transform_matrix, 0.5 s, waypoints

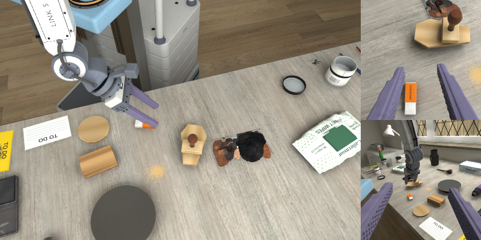R 613 -6 324, -12 99 -10, 97 10 -21, 80. L 466 493 97, -30 53 -79, 87 49 1, 46. Camera 788 749 690, -48 -26 -84, -47 88 -1
right matrix: 0.194 0.973 -0.122 0.613 0.119 0.100 0.988 -0.006 0.974 -0.206 -0.096 0.324; gripper: 0.080
left matrix: -0.394 0.870 -0.296 0.466 0.688 0.493 0.533 0.493 0.610 0.006 -0.793 0.097; gripper: 0.046

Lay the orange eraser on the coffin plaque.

right matrix: 0.194 0.974 -0.121 0.613 0.119 0.100 0.988 -0.006 0.974 -0.206 -0.096 0.324
left matrix: -0.336 0.909 -0.246 0.462 0.723 0.417 0.551 0.442 0.604 0.008 -0.797 0.062
